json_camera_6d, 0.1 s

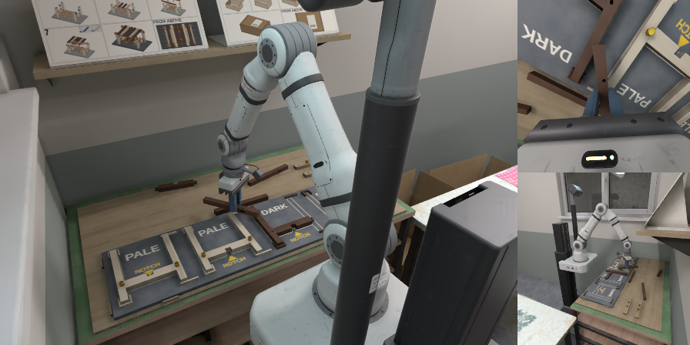R -74 105 1139, 1 86 51, -43 47 -77, 17. Base. Camera 751, -1 -86 -51
{"arm": {"position": [-0.074, 0.105, 1.139], "rotation": [0.901, 0.218, -0.375, -0.434, 0.465, -0.771], "gripper": 0.017}, "base": [0.000, 0.000, 0.000]}

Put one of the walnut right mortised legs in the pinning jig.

{"arm": {"position": [-0.018, 0.103, 1.142], "rotation": [0.830, 0.275, -0.486, -0.558, 0.435, -0.707], "gripper": 0.000}, "base": [0.000, 0.000, 0.000]}
